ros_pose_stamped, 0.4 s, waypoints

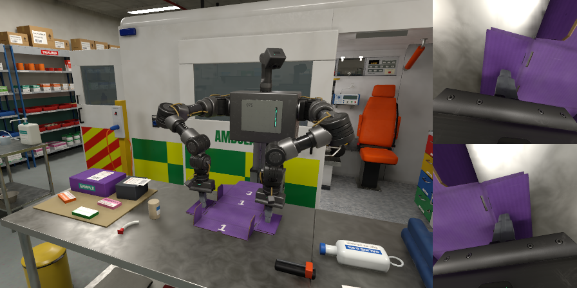R 494 -164 18, 0 5 -100, -2 -100 -5, 0. L 499 135 18, 0 -5 -100, -3 -100 5, 0. Base. Camera 1427 314 586, -88 -39 -26, -40 92 -1
right_pose: {position: {x: 0.4938, y: -0.1635, z: 0.0181}, orientation: {x: -1.000, y: 0.009, z: -0.001, w: 0.027}}
right_gripper: {position: 0.0000}
left_pose: {position: {x: 0.4994, y: 0.1351, z: 0.0180}, orientation: {x: 1.000, y: -0.013, z: 0.002, w: 0.025}}
left_gripper: {position: 0.0000}
base: {forward: 0.0000, left: 0.0000, turn_left: 0.000}

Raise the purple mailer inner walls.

right_pose: {position: {x: 0.4934, y: -0.1843, z: 0.0586}, orientation: {x: -1.000, y: 0.009, z: -0.001, w: 0.010}}
left_pose: {position: {x: 0.5001, y: 0.1556, z: 0.0579}, orientation: {x: 1.000, y: -0.013, z: 0.003, w: 0.007}}
